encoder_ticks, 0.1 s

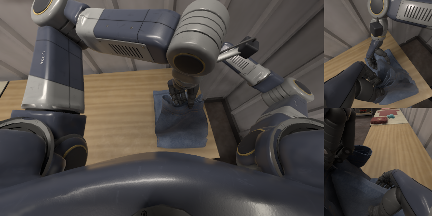R joints 42 72 -81 91 111 -94 -18, 346 -106 1077, -61 -14 -78, 8 97 -24, 57, tips 15 11 125, 21 83 125, 4 83 125, -12 84 121, -27 85 109. L joints -3 105 -74 108 94 -101 125, 262 -93 1195, -37 -22 -90, -90 -14 41, 4, tips 15 -34 126, 21 -52 126, 4 -53 127, -13 -48 122, -28 -49 110. Torso joints 686. Base. Head 0 66. Camera 94 -1 1524, 41 0 -91, 0 -100 0
2526,2862,1122,3078,3315,974,1840,57,15,11,125,21,83,125,4,83,125,-12,84,121,-27,85,109,2015,3245,1209,3277,3119,903,3476,4,15,-34,126,21,-52,126,4,-53,127,-13,-48,122,-28,-49,110,686,0,0,2048,2049,2798

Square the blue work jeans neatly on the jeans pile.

2531,2857,1118,3085,3311,976,1840,56,15,11,125,21,83,125,4,82,125,-12,84,121,-27,85,109,2016,3246,1212,3276,3121,902,3475,0,17,-58,117,20,-39,121,5,-44,122,-13,-47,122,-28,-49,110,687,0,0,2048,2049,2797
